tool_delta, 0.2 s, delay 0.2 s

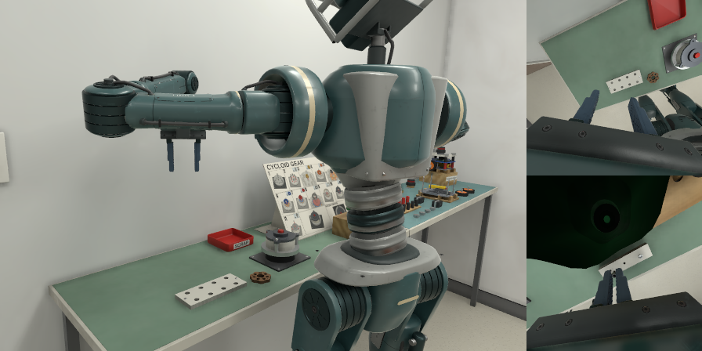R 363 436 1317, 0 100 -1, 89 1 45, 8. L -199 178 965, 0 100 0, 99 0 16, 52. Base. Camera 503, 0 20 98, 100 -2 0

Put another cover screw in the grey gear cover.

R502405470500499500492 L500500500
